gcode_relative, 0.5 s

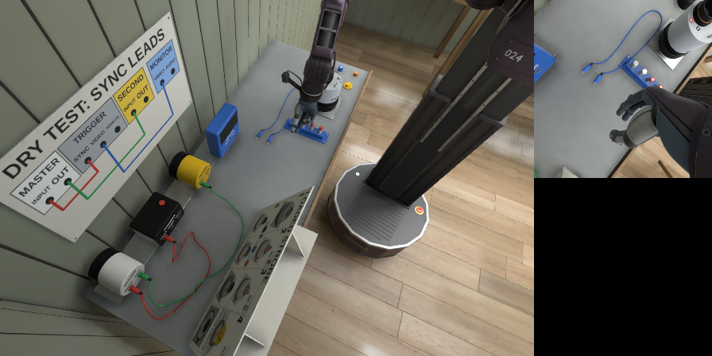R 394 -419 931, 70 11 -71, -69 -13 -71, 24, tips 13 21 104, 20 58 105, 5 57 105, -9 33 55, -18 32 50. Base. Camera 937 -174 1644, -42 -25 -87, -59 81 5

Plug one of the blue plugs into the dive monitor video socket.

G91 G1 X1.7 Y0.1 Z-0.7 A0.0 B0.0 C0.0 S24.0
M100 (base) -9.0 -0.7 0.0
